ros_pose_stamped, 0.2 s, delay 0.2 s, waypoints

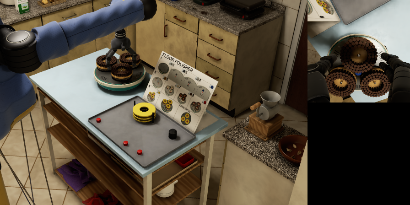R 853 -155 168, -1 0 -100, -65 76 1, 126, tips 0 -75 177, 15 73 178, -15 73 178. Base. Camera -885 -1337 1393, 71 40 -58, 49 -87 1
pose: {position: {x: 0.8527, y: -0.1551, z: 0.1682}, orientation: {x: 0.344, y: -0.939, z: -0.002, w: 0.004}}
gripper: {position: 0.1259}
thumb: {thumb_x: 0.0000, thumb_y: -0.0751, thumb_z: 0.1768}
index: {index_x: 0.0152, index_y: 0.0732, index_z: 0.1785}
middle: {middle_x: -0.0152, middle_y: 0.0734, middle_z: 0.1784}
base: {forward: 0.0000, left: 0.0000, turn_left: 0.000}

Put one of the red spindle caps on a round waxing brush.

pose: {position: {x: 0.8520, y: -0.1549, z: 0.1709}, orientation: {x: 0.344, y: -0.939, z: -0.002, w: 0.004}}
gripper: {position: 0.1220}
thumb: {thumb_x: 0.0000, thumb_y: -0.0706, thumb_z: 0.1768}
index: {index_x: 0.0152, index_y: 0.0699, index_z: 0.1784}
middle: {middle_x: -0.0152, middle_y: 0.0700, middle_z: 0.1784}
base: {forward: 0.0001, left: 0.0000, turn_left: 0.001}
